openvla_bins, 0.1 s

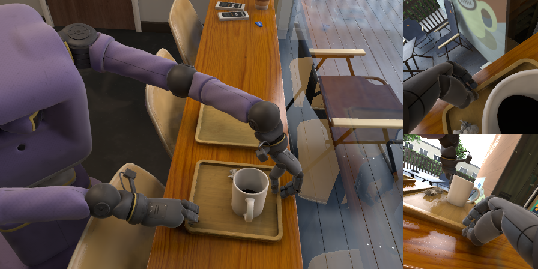R -31 190 802, 47 46 75, 87 -12 -47, 4, tips 17 26 105, 26 45 106, 7 46 106. L 192 137 861, -23 82 52, -97 -24 -5, 3, tips 17 -31 105, 26 -50 106, 7 -50 106. Camera 703, 0 -74 -67

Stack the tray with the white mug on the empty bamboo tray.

128 125 126 128 128 128 0 128 128 128 128 128 128 128 128 128 127 126 126 128 128 128 0 128 128 128 128 128 128 128 128 128
